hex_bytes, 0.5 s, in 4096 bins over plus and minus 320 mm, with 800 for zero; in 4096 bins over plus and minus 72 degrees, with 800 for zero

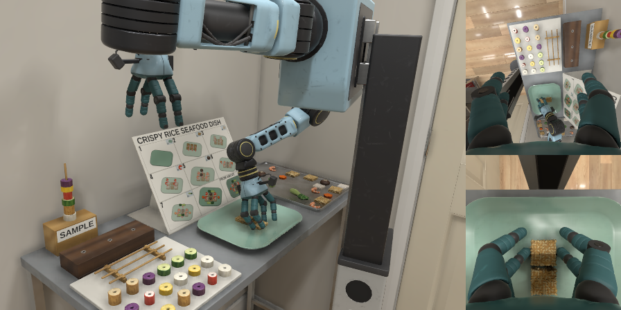R 111 530 1035, 34 90 -26, -61 0 -79, 48, tips 19 -32 131, 19 32 131, -19 30 131, -19 -30 131. L -162 170 796, 0 100 0, -70 0 71, 112, tips 19 66 131, 19 -66 131, -19 -66 131, -19 66 131. Base. Camera 560, 1 30 95, 100 -4 0

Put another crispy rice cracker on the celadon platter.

8247B277E8088007F390E80080080080080080080080B7FE8007F4805800800800800800800000800800800800800800800800800800800800800800800
